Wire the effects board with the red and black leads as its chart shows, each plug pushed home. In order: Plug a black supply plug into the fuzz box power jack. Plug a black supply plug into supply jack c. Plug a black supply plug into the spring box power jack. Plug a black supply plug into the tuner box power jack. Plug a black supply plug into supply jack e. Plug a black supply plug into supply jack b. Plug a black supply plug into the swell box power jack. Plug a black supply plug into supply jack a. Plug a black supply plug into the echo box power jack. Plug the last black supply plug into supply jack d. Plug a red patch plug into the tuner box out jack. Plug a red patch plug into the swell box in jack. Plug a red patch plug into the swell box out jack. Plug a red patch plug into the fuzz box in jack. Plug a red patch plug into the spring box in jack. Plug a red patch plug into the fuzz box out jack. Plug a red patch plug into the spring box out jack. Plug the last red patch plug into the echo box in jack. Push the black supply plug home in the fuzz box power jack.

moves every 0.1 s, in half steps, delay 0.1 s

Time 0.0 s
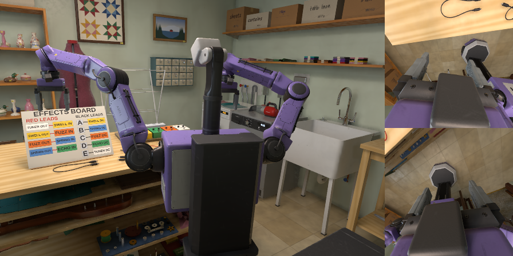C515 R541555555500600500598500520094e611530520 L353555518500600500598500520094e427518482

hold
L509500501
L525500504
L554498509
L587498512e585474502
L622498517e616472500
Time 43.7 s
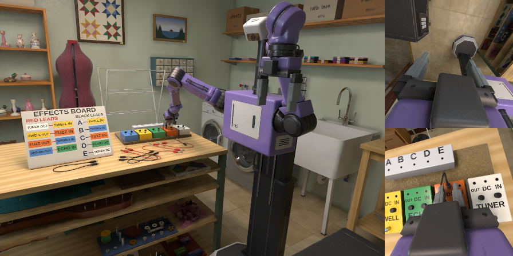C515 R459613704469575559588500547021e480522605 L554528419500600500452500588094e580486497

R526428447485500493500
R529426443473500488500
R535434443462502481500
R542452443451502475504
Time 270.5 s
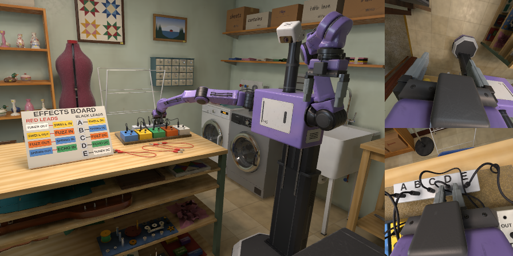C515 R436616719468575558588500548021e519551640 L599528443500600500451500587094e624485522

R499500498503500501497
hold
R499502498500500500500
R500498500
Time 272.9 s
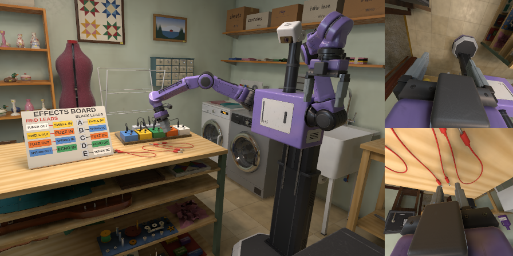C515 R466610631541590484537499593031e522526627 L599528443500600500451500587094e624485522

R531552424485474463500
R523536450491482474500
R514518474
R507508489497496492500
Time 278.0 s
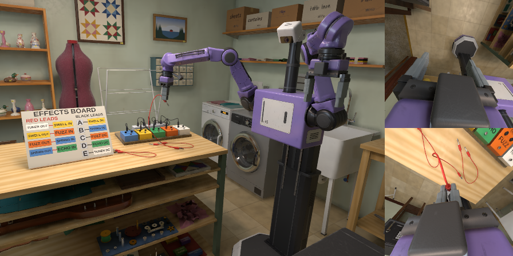C515 R462557622488599504533501594012e550492613 L599528443500600500451500587094e624485522

R530572655517542532500
R532572654519542531500
R534570653523542530500
R535570655525540529500
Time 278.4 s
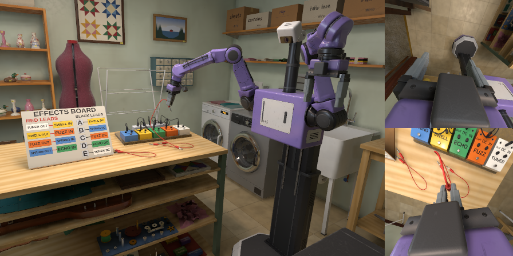C515 R467569649471594518555501584012e557488613 L599528443500600500451500587094e624485522

R535570655526540527500
R535570655528542526500
R537570655529542524500
R536568653529540522500
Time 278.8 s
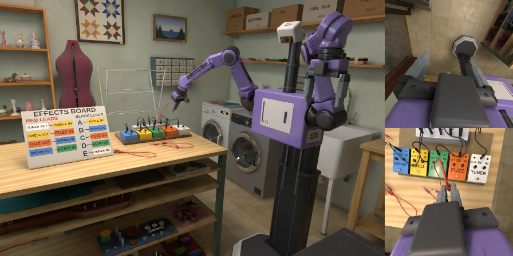C515 R472581675463585539573500568012e552490613 L599528443500600500451500587094e624485522

R534568647528538520500
R523564634525532517500
R513562616521524512500
R499556589513516508500
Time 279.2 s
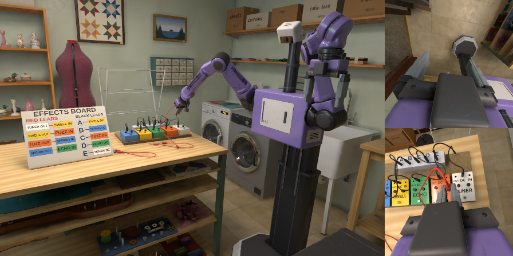C515 R477592700465573558586500552012e540500615 L599528443500600500451500587094e624485522

R491548565
R489536542
R490524525
R494514513
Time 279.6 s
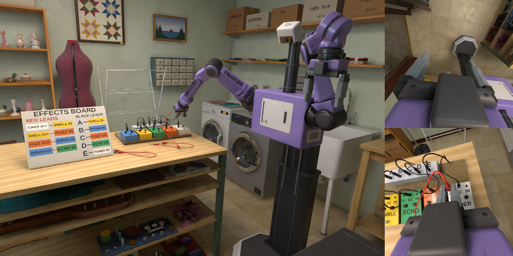C515 R475600711466570563588500547012e531508621 L599528443500600500451500587094e624485522

hold
hold
hold
hold
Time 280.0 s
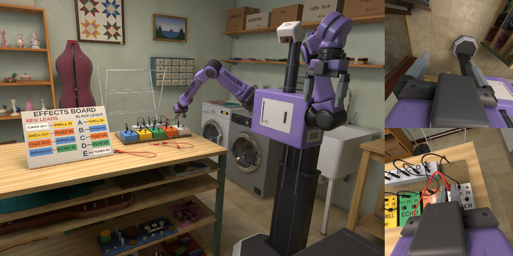C515 R475601712466570563588500547012e530510623 L599528443500600500451500587094e624485522

hold
hold
R499508504
R497520510
R494532513
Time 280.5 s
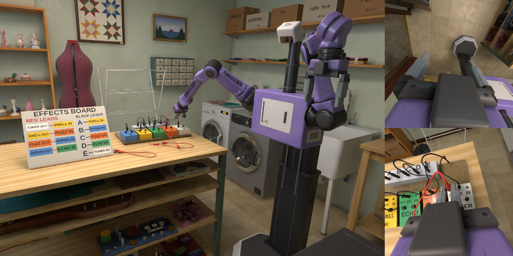C515 R475601712466570563588500547012e530510623 L599528443500600500451500587094e624485522

R494540513
R496538508
R499532503
R500522500
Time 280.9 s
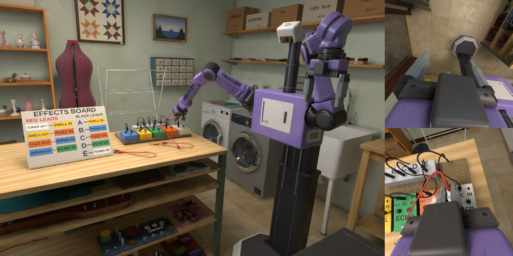C515 R474607714466570563588500547012e527514626 L599528443500600500451500587094e624485522

R502514499
R502508499
hold
hold
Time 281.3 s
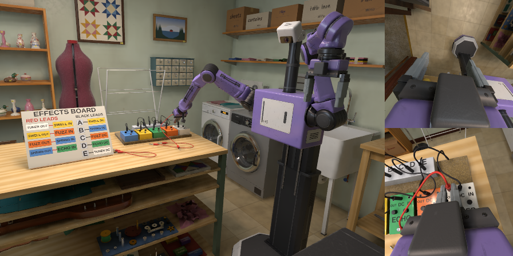C515 R473610714466570563588501547012e526516627 L599528443500600500451500587094e624485522

hold
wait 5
R502508499
R502518499502502499500
R503526501502512499500
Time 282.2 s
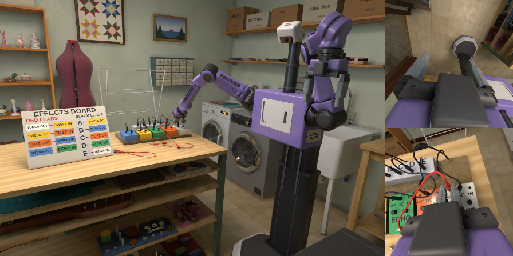C515 R473611714466570563588501547012e526516627 L599528443500600500451500587094e624485522

R501530502499520498500
R501530504499512498500
R501526504499494498500
R501526504497474499500
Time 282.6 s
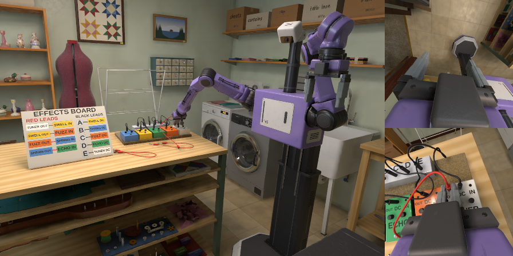C515 R473614714470569566591500541012e523523622 L599528442500600500451500587094e624485522

R502530506495468498500
R501528504497482497500
R501524504499502496500
R501522504499520496500
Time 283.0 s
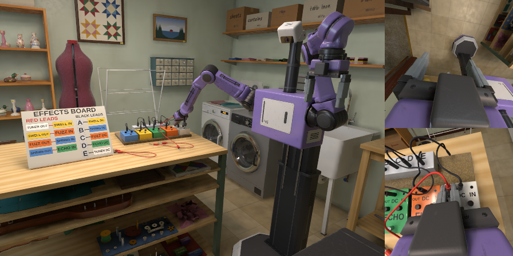C515 R473616714460569561584501554012e527517632 L599528443500600500451500587094e624485522

R501516502499524496500
R501506502497518497500
R503496501
R503494501
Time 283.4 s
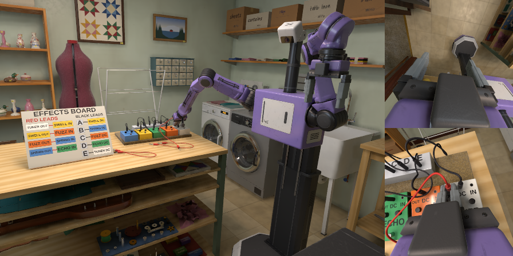C515 R473617714468568566590500544013e523523624 L599528442500600500451500587094e624485522

R503492501
hold
hold
hold
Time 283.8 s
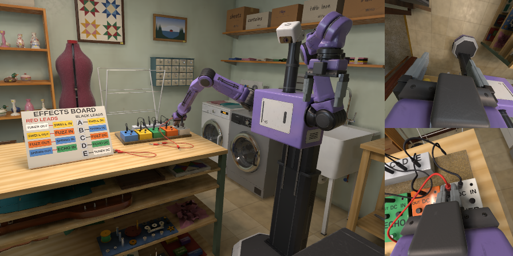C515 R473617714469570564590500543013e523522624 L598528443500600500451500587094e624485522

hold
R503494501501502502510
R503494501503502501509
hold
R501498497
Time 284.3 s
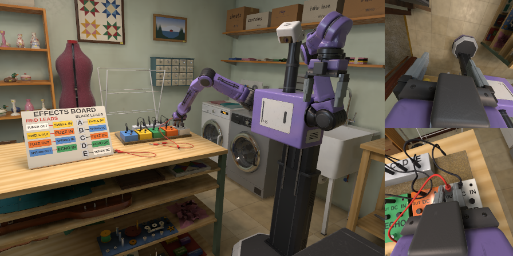C515 R474616714469570565590500543022e523522624 L599528443500600500451500587094e624485522

R501496496500500500500
R503490490
R510476480
R517458464497500499500
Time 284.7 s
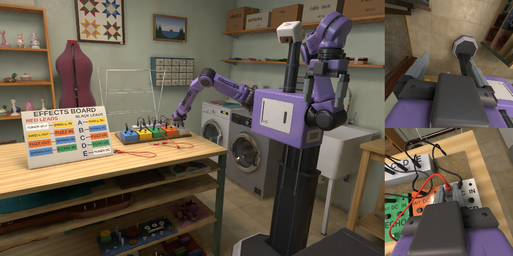C515 R474615713469570565591500542022e523522623 L598528443500600500451500587094e624485522

R523440450490500495500
R525426436480500492500
R525426426468502486503
R522434418455506480500
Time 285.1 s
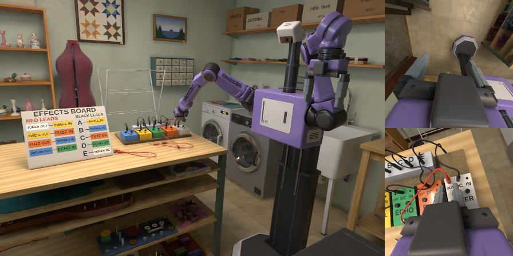C515 R477607706471573562590500543022e529512618 L599528443500600500451500587094e624485522

R515454410443508475504
R509474404436510474500
R505490399431510473500
R503498393429510472500
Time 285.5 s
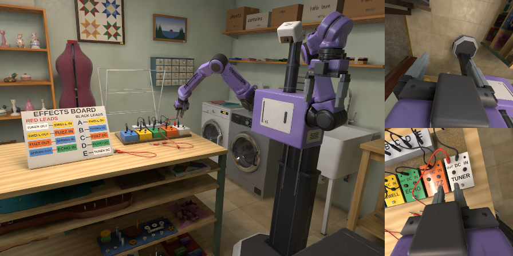C515 R481598691483591539592501539026e538501619 L599528443500600500451500587094e624485522

R502504391427510472504
R501512392428510474500e496516575
R502526396426512477500e488530582
R501544398427512479500
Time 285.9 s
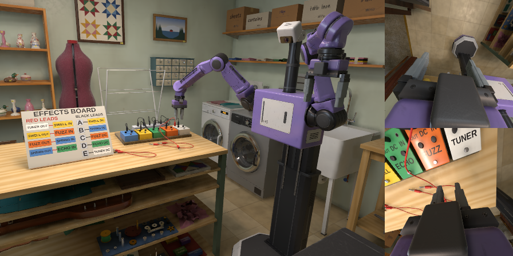C515 R481598673500600500594500533030e539500630 L599528443500600500451500587094e624485522

R500560403425512479500
R497574406426512481500
R497578412428512483500
R498574422434510487500
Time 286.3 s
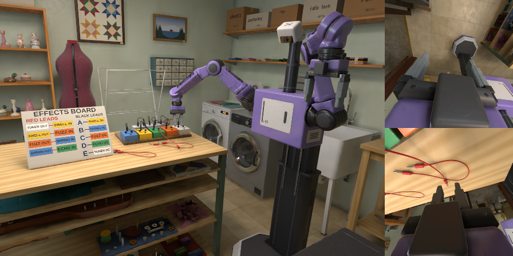C515 R482607656511590459597500526030e536510645 L599528443500600500451500587094e624485522

R499558437445508489500
R499542454459508493500
R499524473475506496500
R500512487
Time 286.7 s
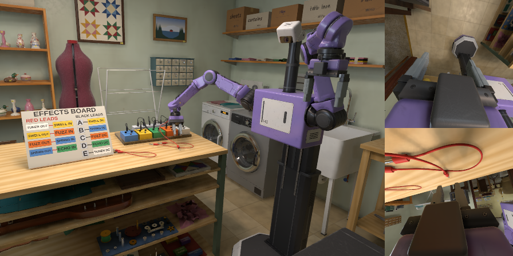C515 R482618645515571431598500521030e533525657 L599528443500600500451500587094e624485522

hold
R499500498498500501500
hold
hold
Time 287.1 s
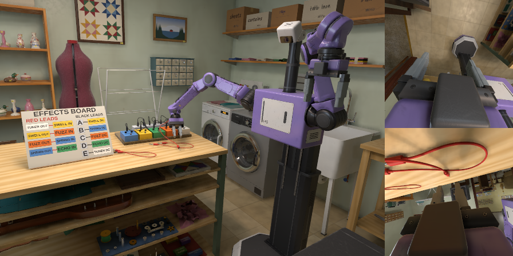C515 R482619643515567427598500520030e532528659 L599528443500600500451500587094e624485522

hold
hold
R502504493500498500500
R503510484500496500500
R503522473500490500500
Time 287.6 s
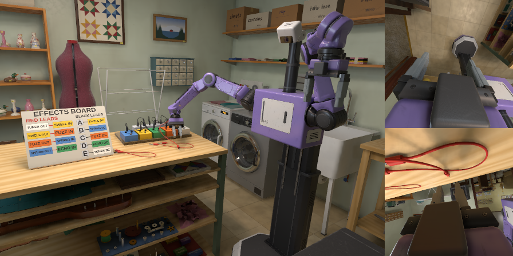C515 R482620643515567427598500521030e532528659 L599528443500600500451500587094e624485522

R505530465500486500500
R505538460500486500500
R504542463500488500500
R505540471500492500500
